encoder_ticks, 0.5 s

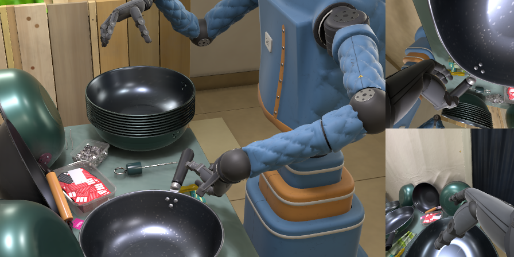R joints 40 27 -11 119 57 -75 49, 550 -127 309, 6 76 -64, 99 4 15, 96, tips 17 -13 122, 29 106 124, 6 107 125, -18 107 121. L joints 83 76 -104 97 -40 55 -56, 466 309 121, 42 -89 -17, 52 8 85, 45, tips 17 -16 123, 26 -77 125, 6 -78 124, -13 -40 66. Torso joints 302. Camera 828 1543 1008, -24 -83 -51, -96 27 1
2500,2356,1921,3399,2695,1199,2608,96,17,-13,122,29,106,124,6,107,125,-18,107,121,2994,2914,868,3151,1598,2669,1407,45,17,-16,123,26,-77,125,6,-78,124,-13,-40,66,302

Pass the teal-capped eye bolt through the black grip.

2501,2356,1920,3399,2694,1199,2608,96,17,-13,122,29,106,124,6,107,125,-18,107,121,3058,2937,859,3209,1544,2677,1735,45,17,-16,123,26,-77,125,6,-78,124,-13,-40,66,302
